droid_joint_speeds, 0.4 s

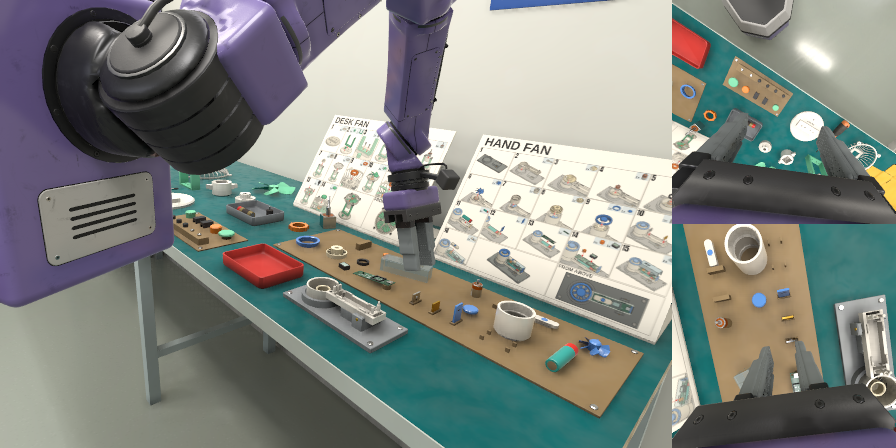R joints 138 23 6 103 112 62 124, 473 -362 70, -12 -28 -95, -93 38 1, 32. L joints 151 40 39 89 -13 -109 63, 510 280 329, 0 0 -100, 0 100 0, 94. Torso joints 697. Base. Camera -196 -498 342, 87 38 -31, 42 -90 6

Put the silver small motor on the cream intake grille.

[-0.21, 0.62, 0.12, -0.72, 0.20, 0.10, -0.91, 0.66, 0.00, 0.00, 0.00, 0.00, 0.00, 0.00, 0.00, 0.00, 0.000, 0.000, 0.000, 0.000]
